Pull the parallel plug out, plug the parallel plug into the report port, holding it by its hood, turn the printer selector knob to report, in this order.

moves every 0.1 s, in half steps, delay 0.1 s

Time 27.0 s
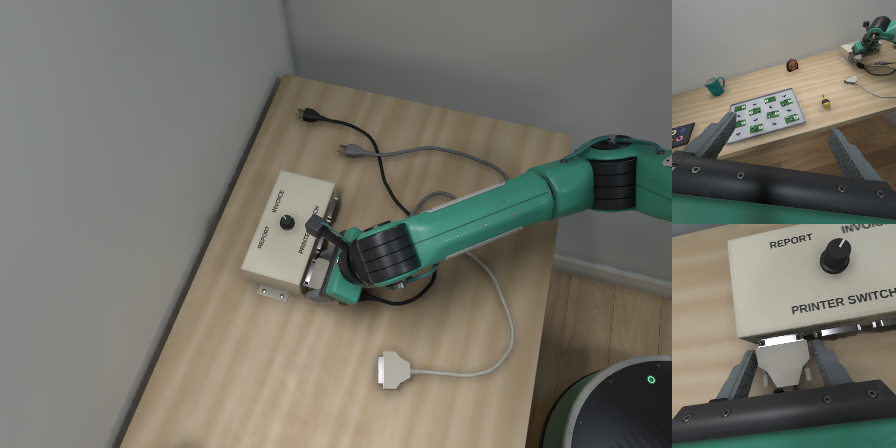C564 R484719329450585516530500595070e598680354 L589640167416540537551535579110e697674105

hold
R507486497
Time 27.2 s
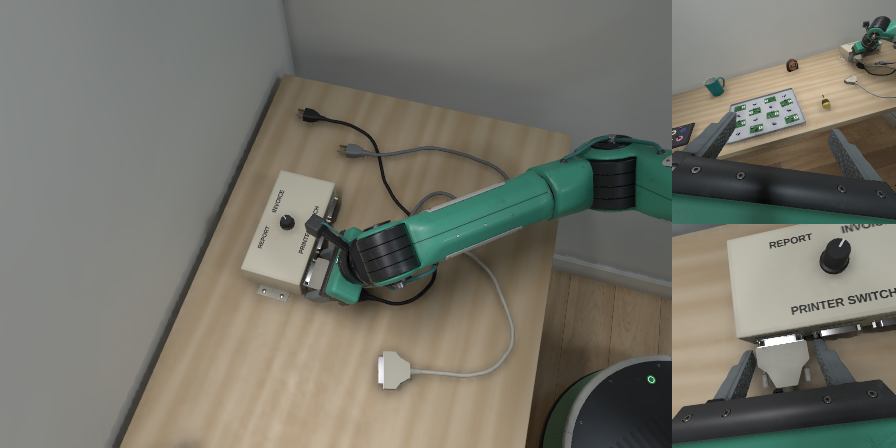C564 R484719329450585516530500595070e598680354 L589640167416540537551535579110e697674105

R516462493500502500500
R520438494500504502500
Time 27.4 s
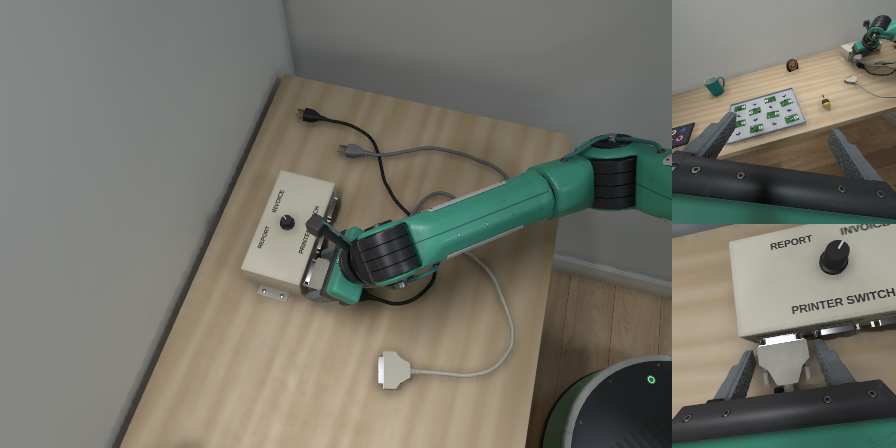C564 R485715328450585516531500595070e598679355 L589640167416540537551535579110e697674105

R516418500500508502500e489468522
R501420515502516502500e474450525
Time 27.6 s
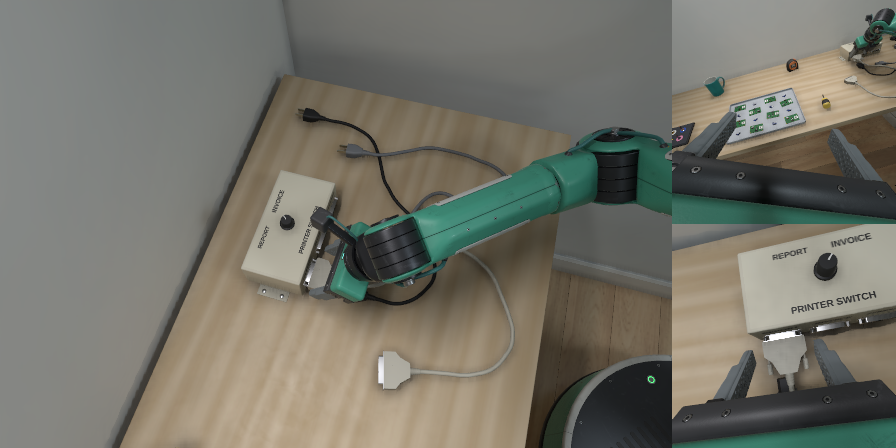C564 R487707328449584518533500594070e598676358 L590640167416540537551535579110e697674105

R480442535503526503500e463444519
R465468550503532505500e459446511
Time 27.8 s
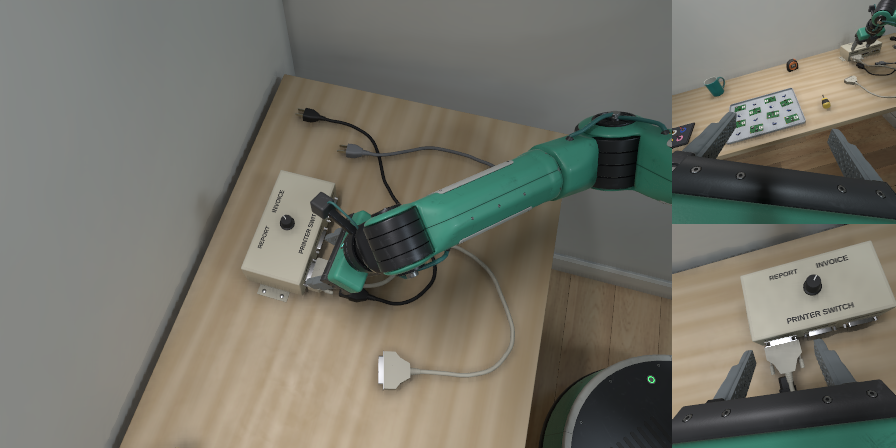C564 R485700332450584524542499591070e594670360 L590640167416540537551535579110e697674105

R459482556505534507500e458448505
R459490556505534507500e457452499
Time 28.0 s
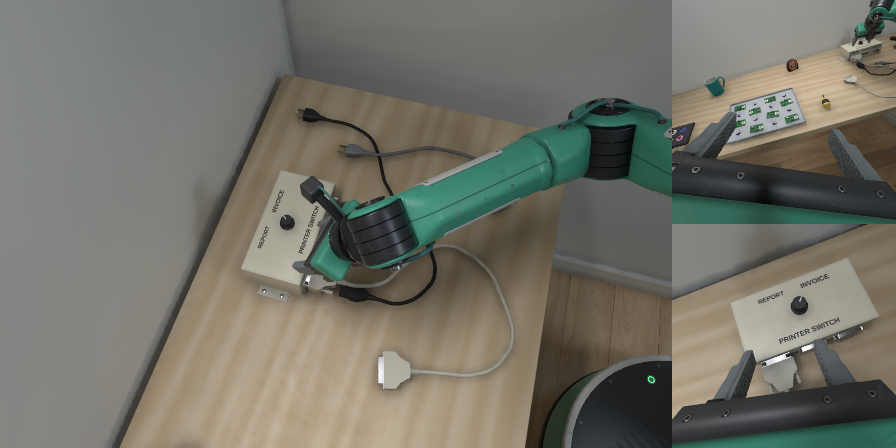C564 R480699338452582531554499584070e589664361 L589640167416540537551535579110e697674105

R462492553503532505500e461458493
R470498545503528505500e466470488
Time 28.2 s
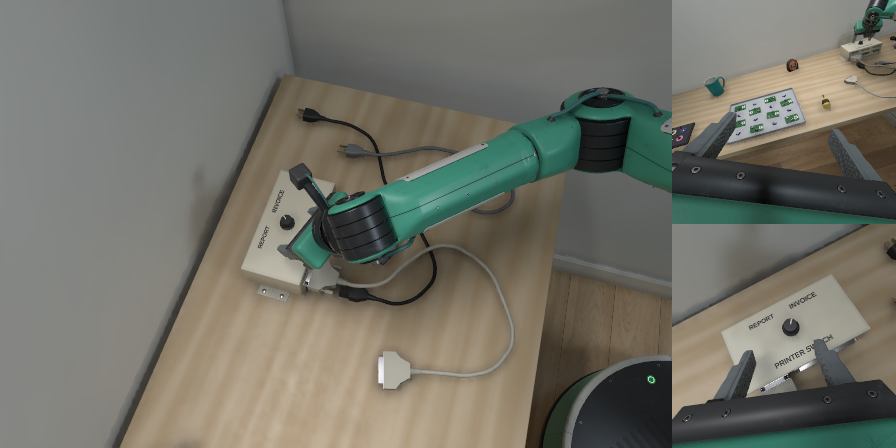C564 R475699344455581538564499577070e585659361 L589640167416540537551535579110e697674105

R479510532503522505500e474482486
R487520522502514502500e483496486
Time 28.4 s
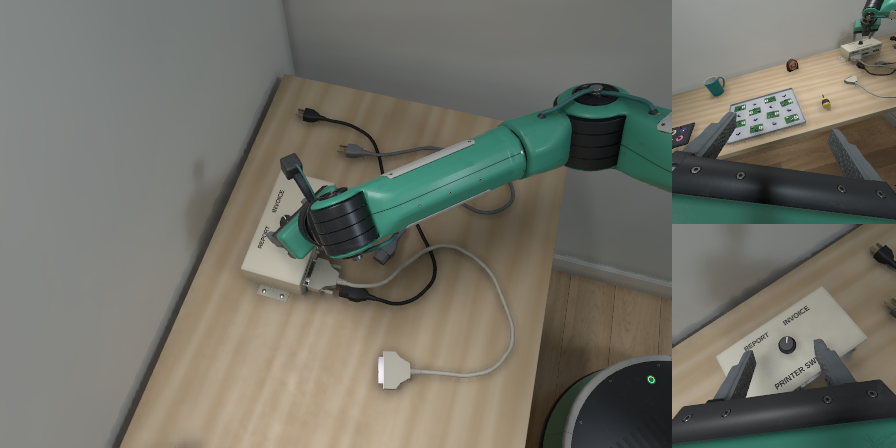C564 R472700348457579543571500571070e582657359 L589640167416540537551535579110e697674105

R493526513502508502500e488504487
R499524506502504502500e492504490
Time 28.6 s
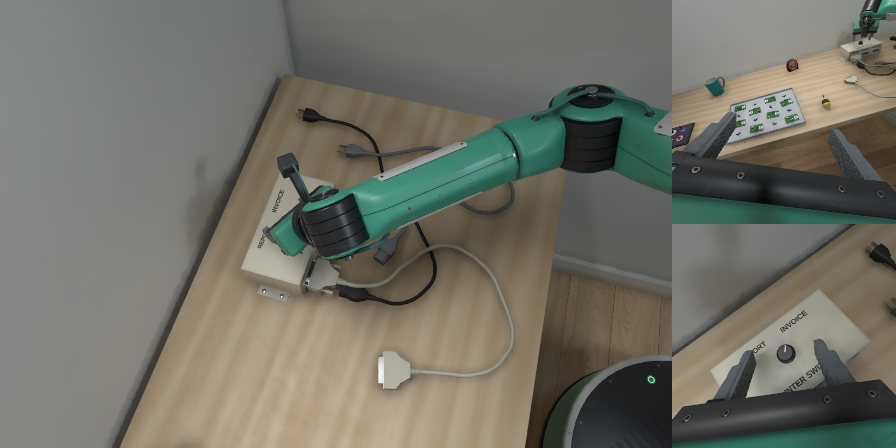C564 R471703350458579545573500568070e581657358 L589640167416540537551535579110e697674105

R500510500e495502495
R502500500
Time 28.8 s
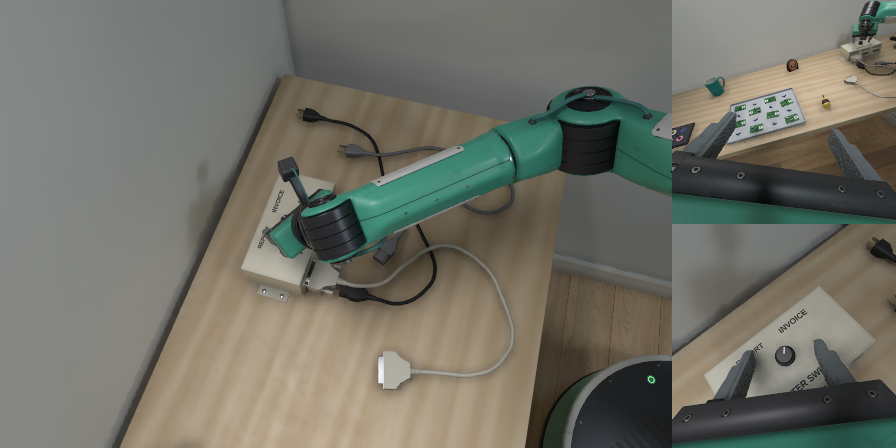C564 R471705350458579545573500568070e581657358 L589640167416540537551535579110e697674105

hold
hold
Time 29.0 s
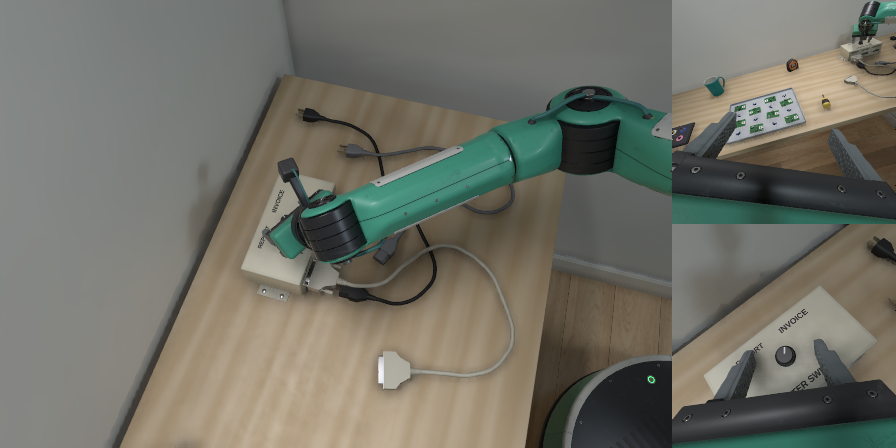C564 R471705350458579545573500568070e581657358 L589640167416540537551535579110e697674105

R504498499500500500460
R502498498500502500460
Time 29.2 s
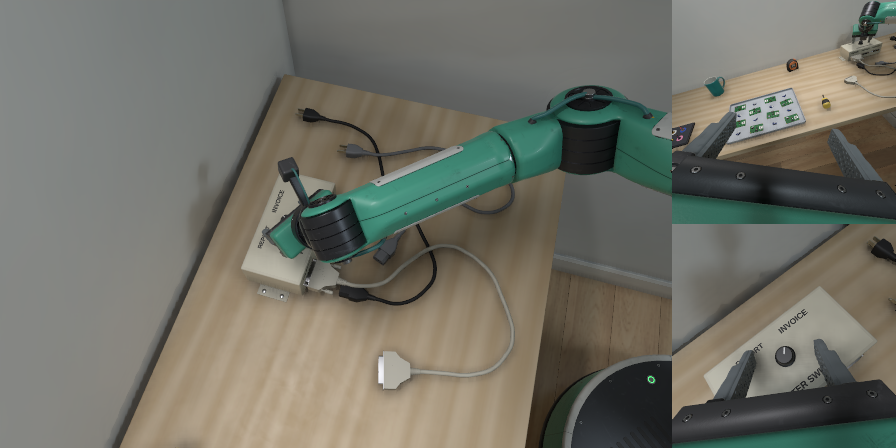C564 R471705350458579545573500568058e581657358 L589640167416540537551535579110e697674105

R502496498500500500460
R502496498500500500464
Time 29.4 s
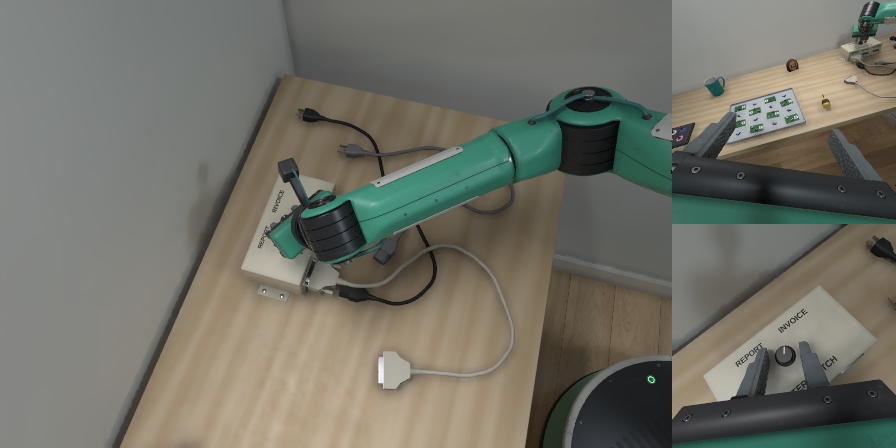C564 R471705350458579545574500568023e581657358 L589640167416540537551535579110e697674105

hold
hold
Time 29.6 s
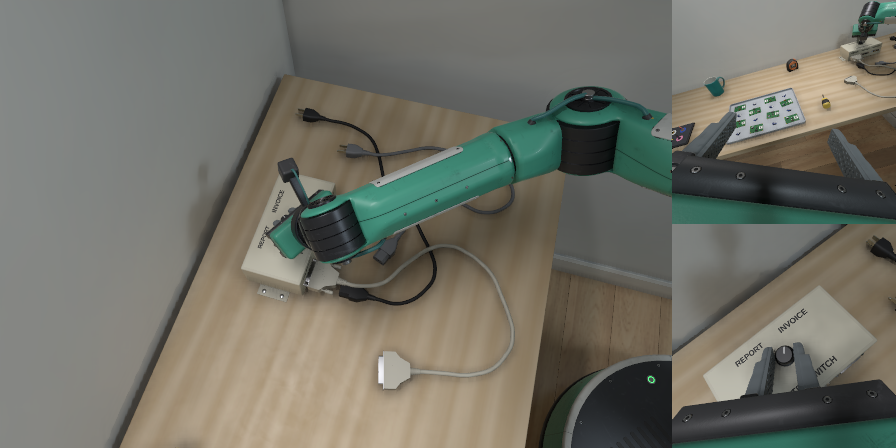C564 R471705350459579546574500568023e581657358 L589640167416540537551535579110e697674105

R502496500500496500500
R502496500500486500500
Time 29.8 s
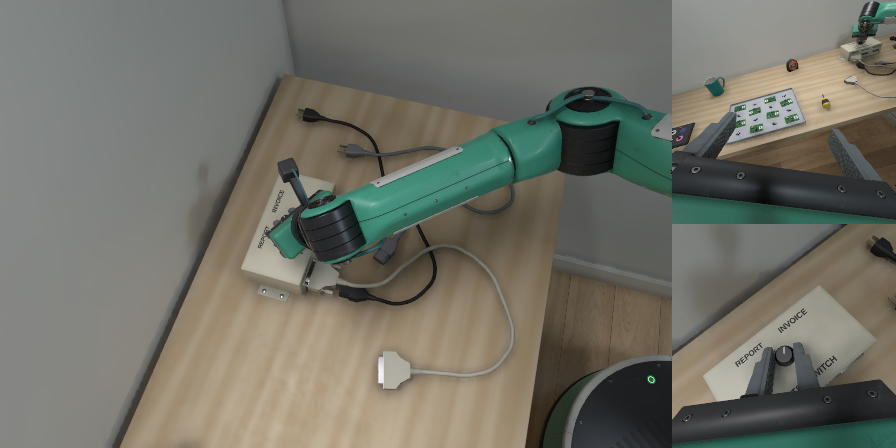C564 R471705350458579545573500568023e581657358 L589640167416540537551535579110e697674105

R502496500500476502500
R502496500500470502500
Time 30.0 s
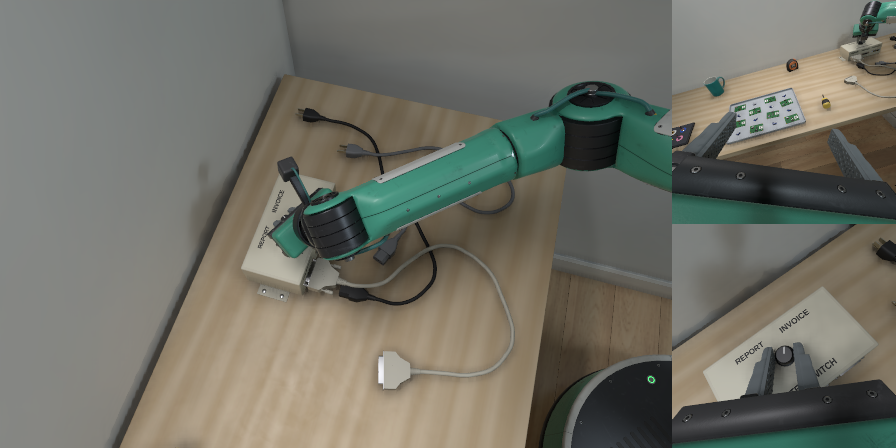C564 R471705350454579541567500574023e582655361 L589640167416540537551535579110e697674105

R502496500500466500500
R502496500502466500500
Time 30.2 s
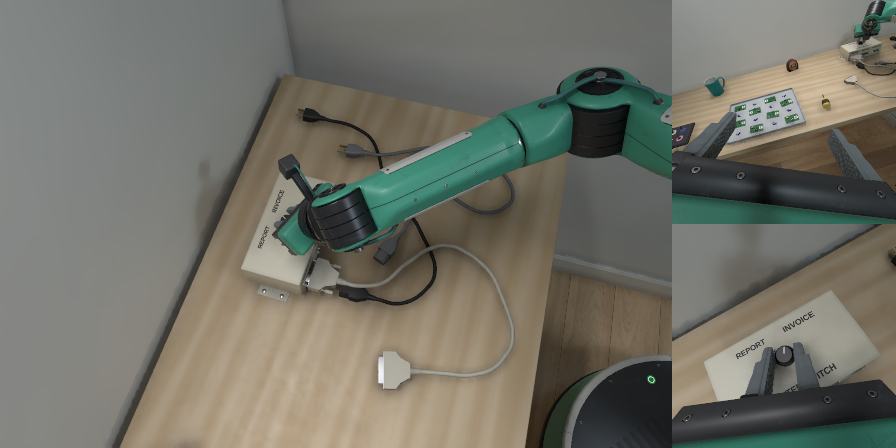C564 R471705350449579534557500582023e585652365 L590640167416540537551535579110e697674105

R502496500502464500500
R502496500502464500500
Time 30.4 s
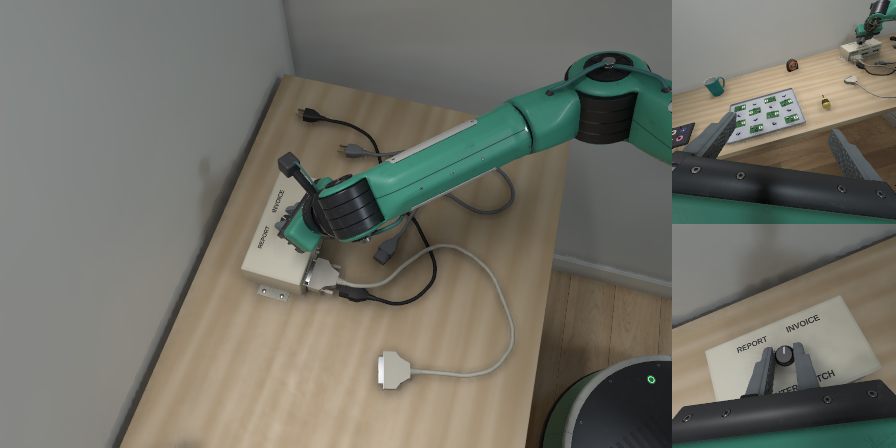C564 R471705350445579527545500589023e587648368 L590640167416540537551535579110e697674105

R502496500502466500500
R502496500500466500500
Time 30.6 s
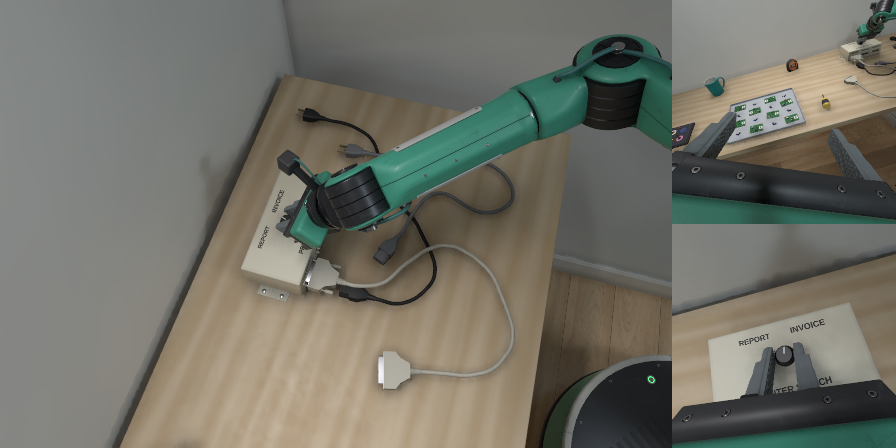C564 R471705349442579520532500595023e588644370 L590640167416540537551535579110e697674105

R502496500500466500500
R502496500502466502500
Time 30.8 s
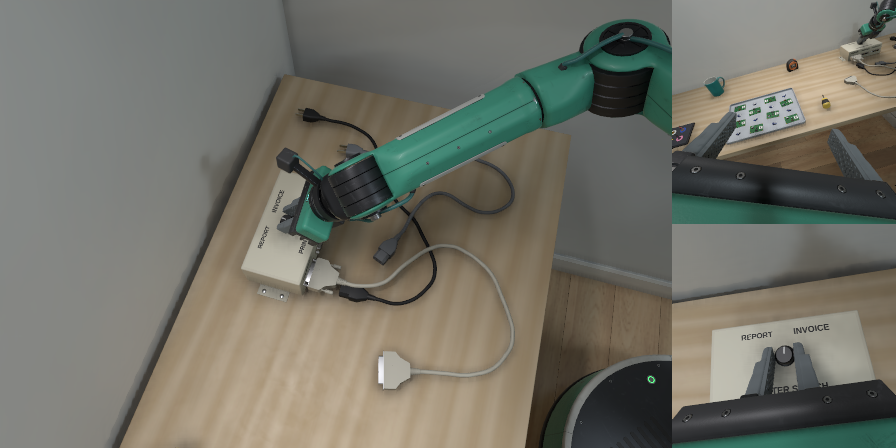C564 R471705349440579512520500598023e589640373 L590640167416540537551535579110e697674105

R502496500502464502500
R502496500502464500500
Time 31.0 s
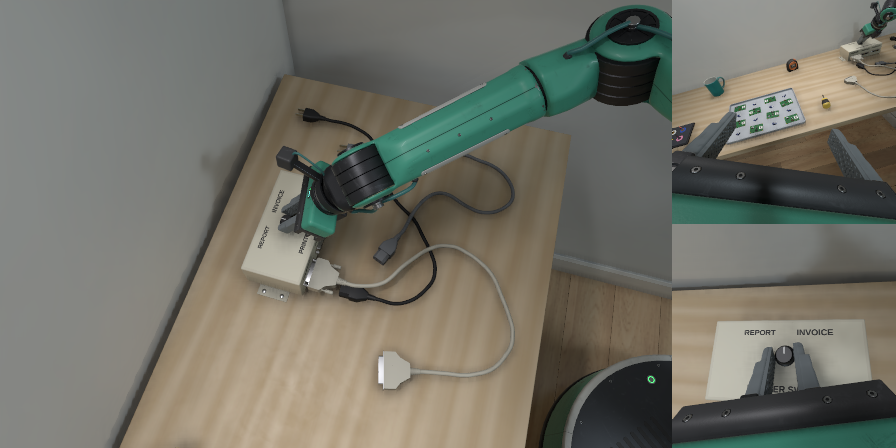C564 R471705349439579503506500600023e590636374 L590640167416540537551535579110e697674105

R502496500502466500500
R502496500502466500500
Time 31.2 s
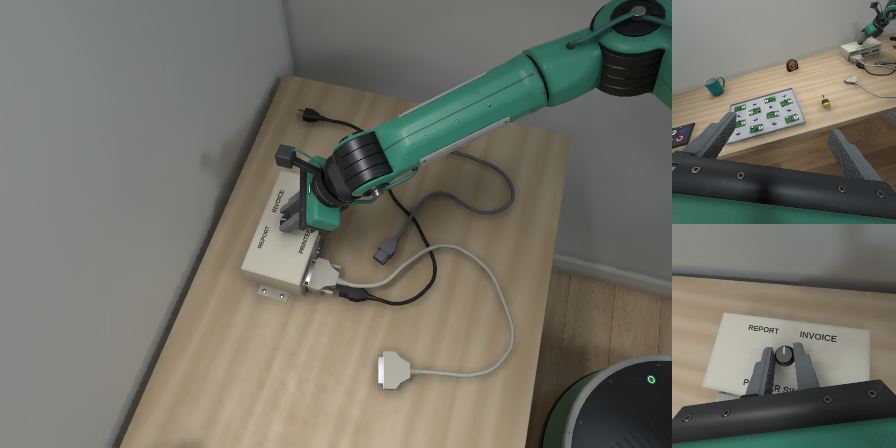C564 R471705349439579495492500600023e590634375 L589640167416540537551535579110e697674105

R502496500500466500500
R502496500500466502500
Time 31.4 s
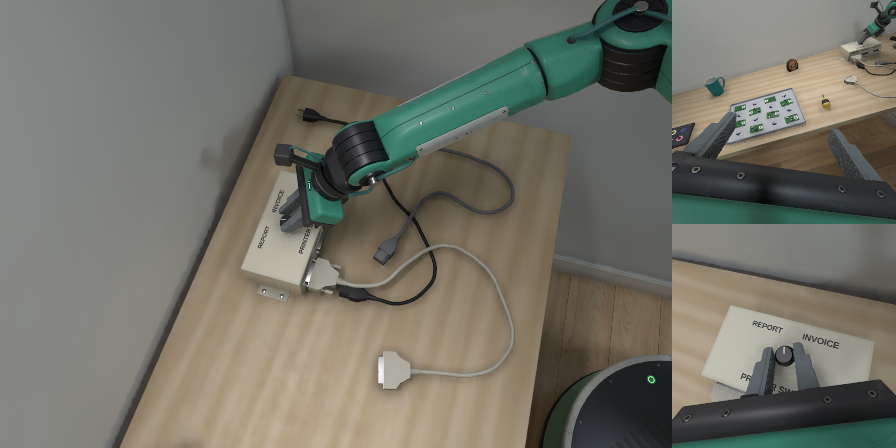C564 R471705349441579487479500598023e590633375 L589640167416540537551535579110e697674105

R502496500502466502500
R502496500502466502500
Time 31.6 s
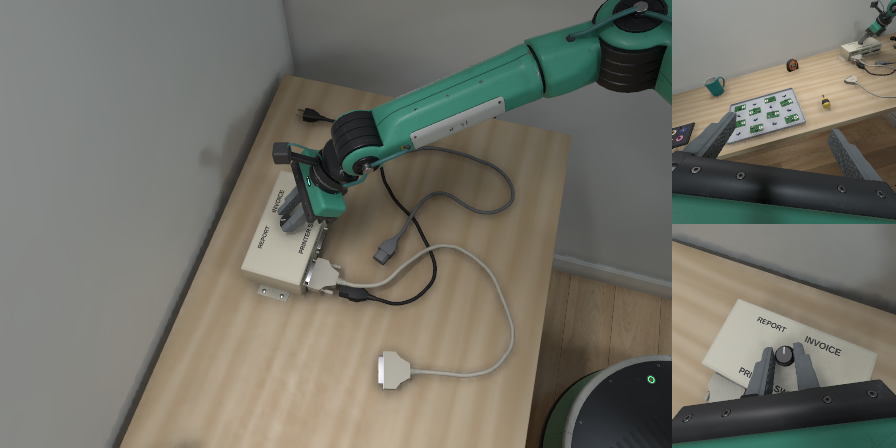C564 R471705349442579479466500594023e591635375 L589640167416540537551535579110e697674105

R502496500500468502500
R502498498500472502500
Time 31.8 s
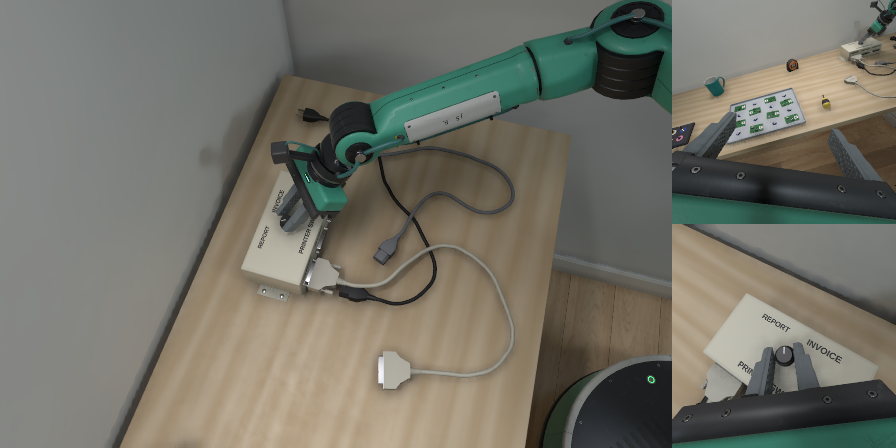C564 R471705349445579472454500589022e591638374 L589640167416540537551535579110e697674105

R502498498500480502500
hold
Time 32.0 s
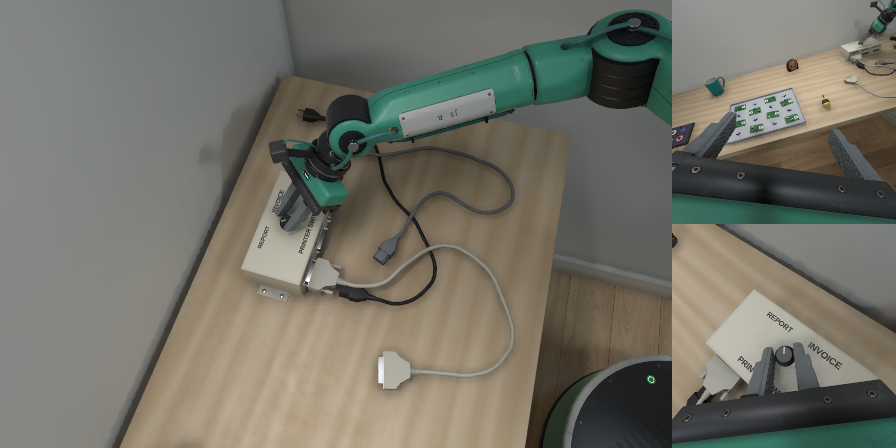C564 R471705349448579468447500585022e590641373 L589640167416540537551535579110e697674105

hold
hold
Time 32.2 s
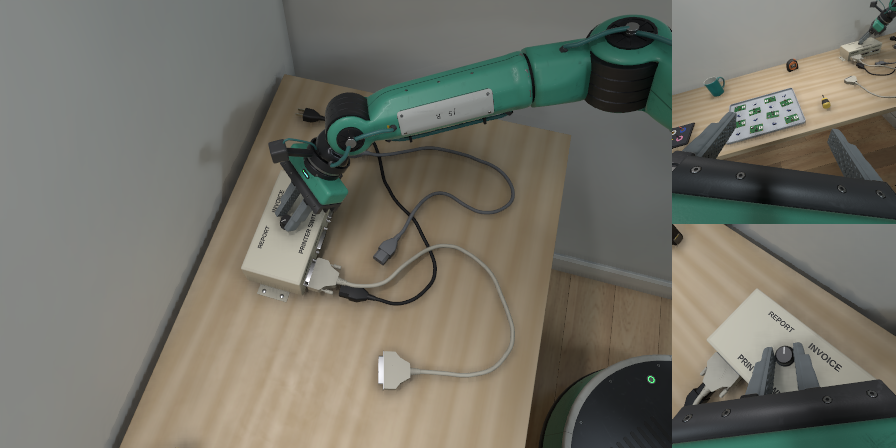C564 R471705349448579467447500585022e590642373 L590640167416540537551535579110e697674105

R504498501500500500538
hold
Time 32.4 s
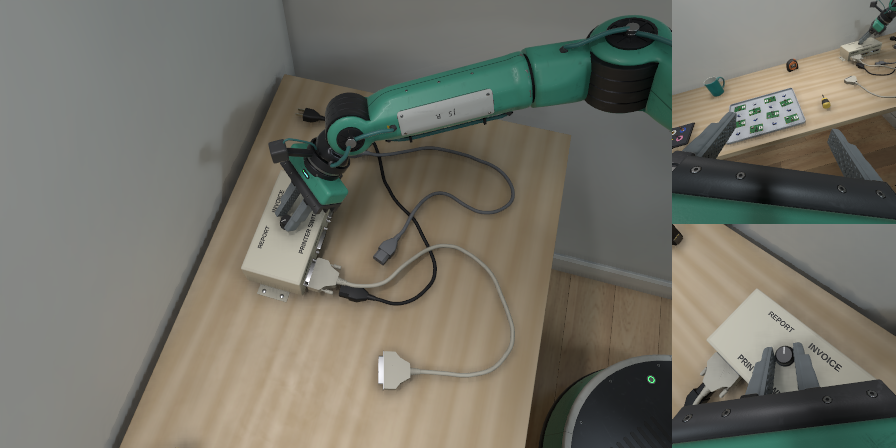C564 R471705349448579467447500585035e590642373 L589640167416540537551535579110e697674105

hold
hold
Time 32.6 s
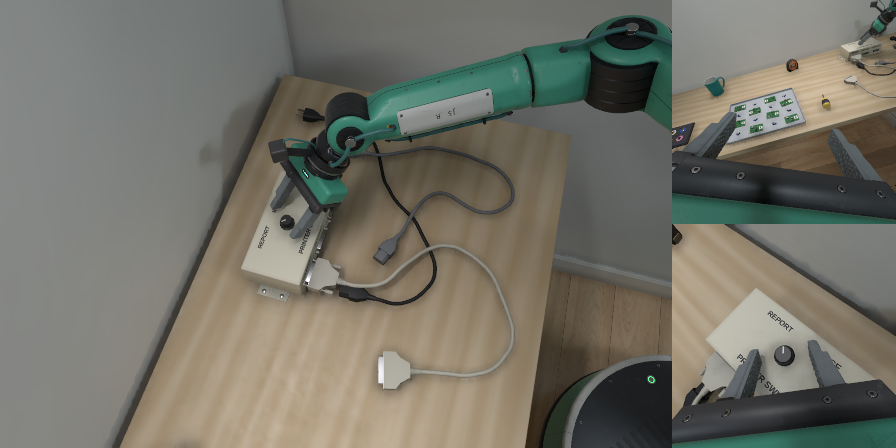C564 R471705349448579467447500585060e590642373 L589640167416540537551535579110e697674105

R506488501
R513472507
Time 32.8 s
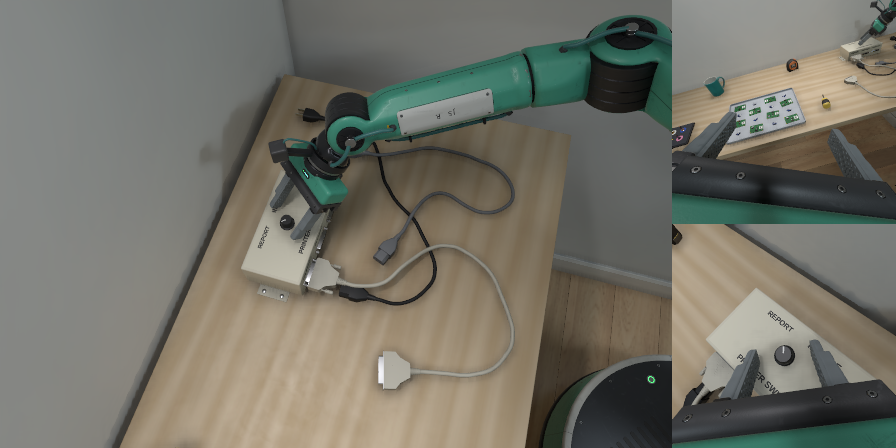C564 R471705349448579467447500585060e591641373 L589640167416540537551535579110e697674105

R522456513e514460519
R526448514e522466521
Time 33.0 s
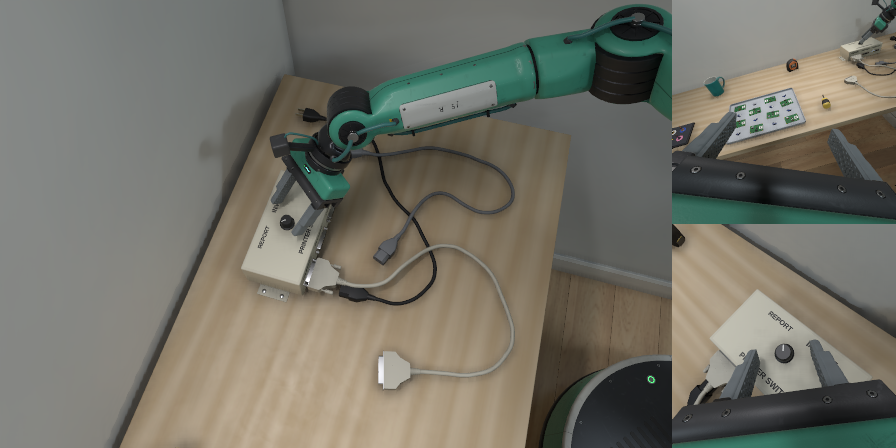C564 R473700350448579467447500585060e592636376 L589640167416540537551535579110e697674105

R528444512e529492519
R530440513e535514516
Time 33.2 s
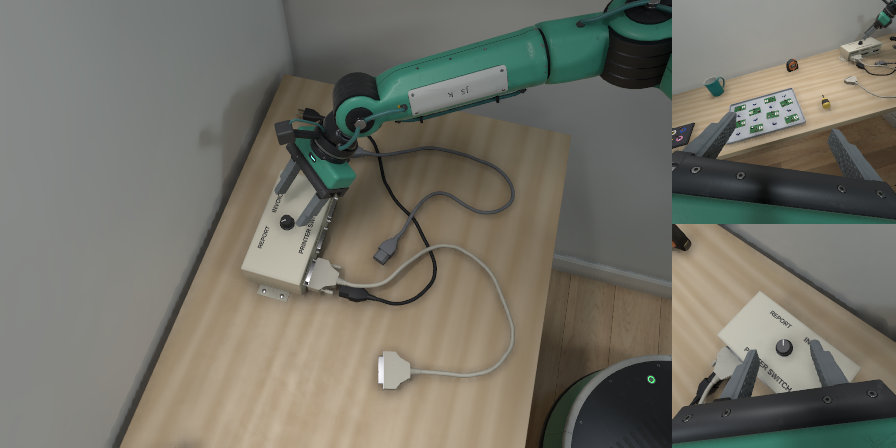C564 R475695352448579467447500585060e596635378 L590640167416540537551535579110e698674105

R530438515
R526446514
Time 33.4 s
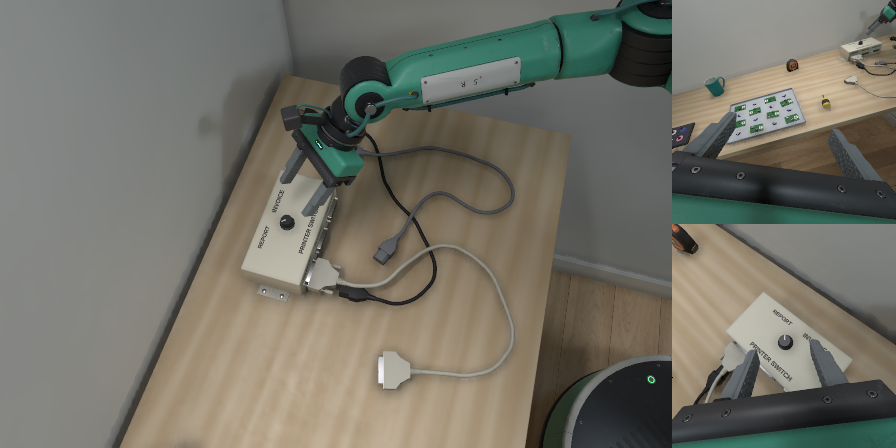C564 R478688354448579467447500585060e600637380 L590640167416540537551535579110e698674105

R520458511
R511476505
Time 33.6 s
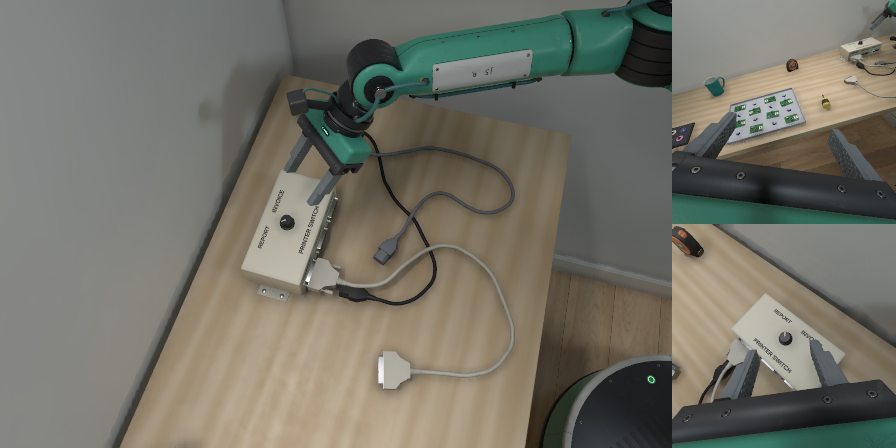C564 R480684355448579467447500585060e602639380 L590640167416540537551535579110e698674105

hold
hold
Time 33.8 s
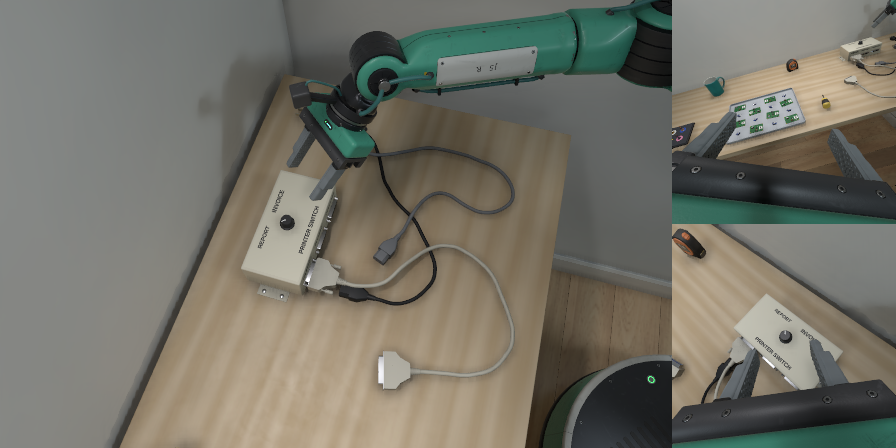C564 R480683355448579467447500585060e602639380 L589640167416540537551535579110e698674105

hold
R504496501
hold
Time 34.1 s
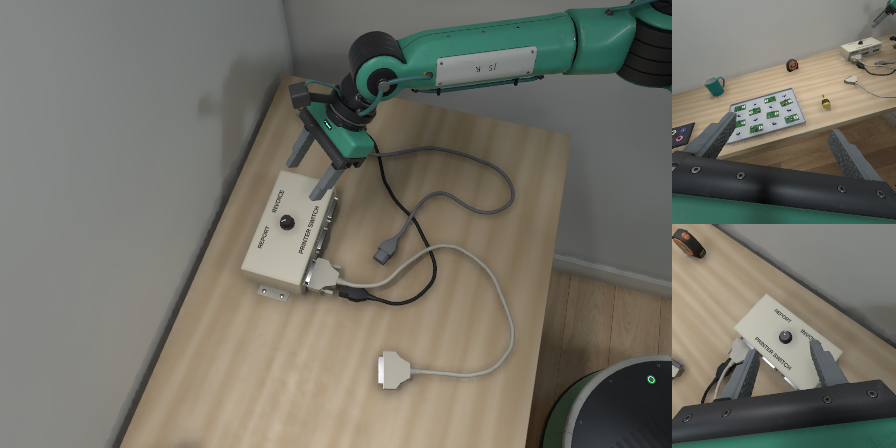C564 R480683355448579467447500585060e602639380 L589640167416540537551535579110e698674105

hold
hold
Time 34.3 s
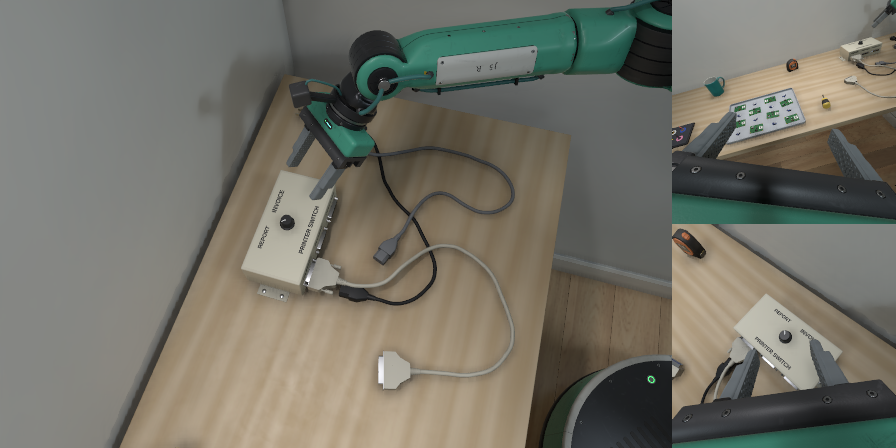C564 R481683355448579467447500585060e602639380 L589640167416540537551535579110e698674105

hold
hold
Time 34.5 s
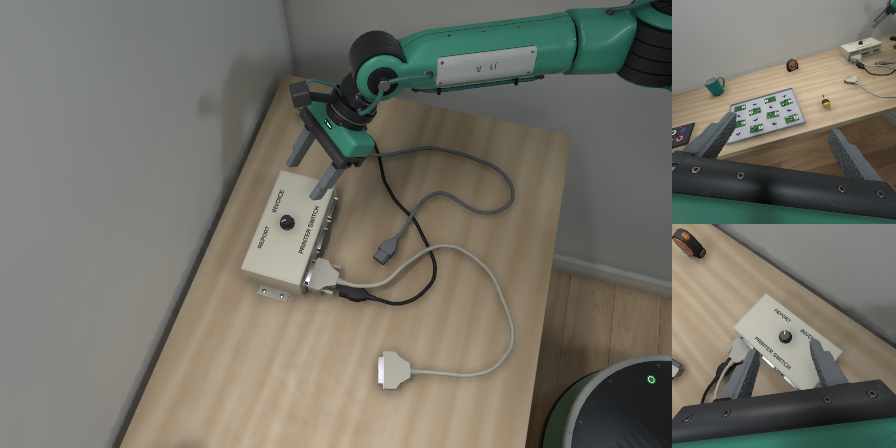C564 R480683355448579467447500585060e602639380 L589640167416540537551535579110e698674105

hold
hold
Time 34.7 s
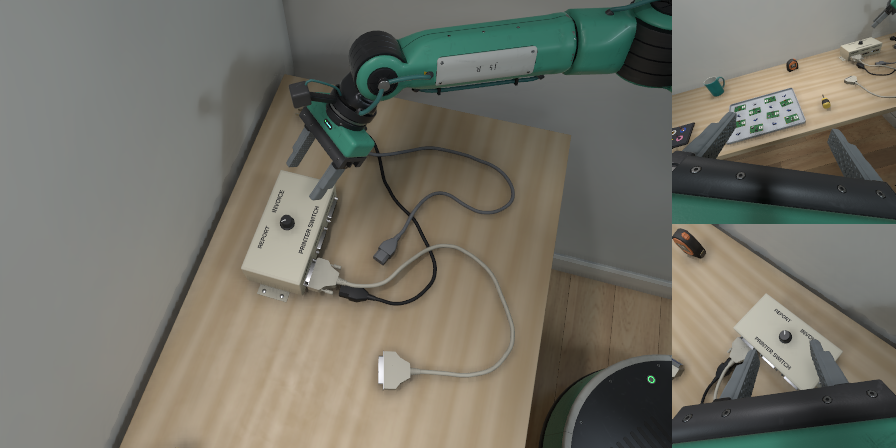C564 R480683355448579467447500585060e602639380 L589640167416540537551535579110e698674105

hold
hold
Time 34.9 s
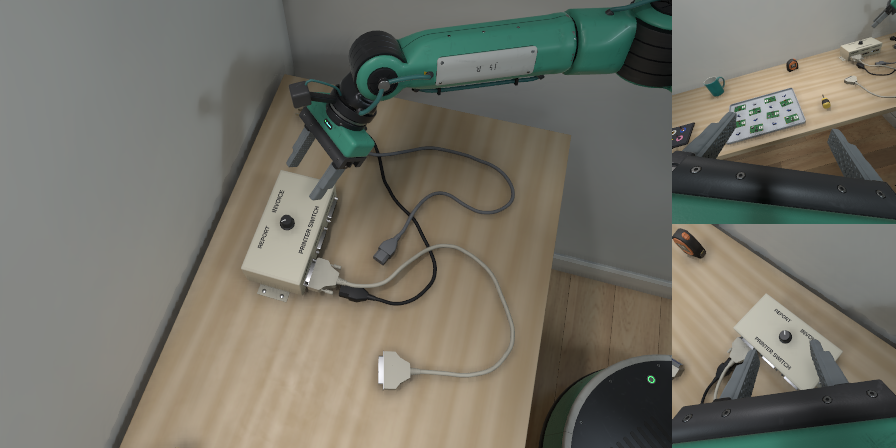C564 R480683355448579467447500585060e602639380 L589640167416540537551535579110e698674105

done
